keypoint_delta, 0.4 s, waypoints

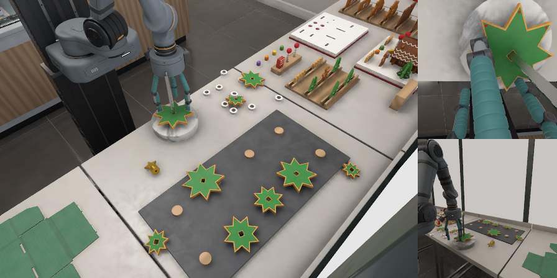R -142 671 719, 1 100 -8, 2 -8 -100, 92. Base. Camera 725, -3 77 64, 100 3 0

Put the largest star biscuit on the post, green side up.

R500513500500499496500500505 B500500500
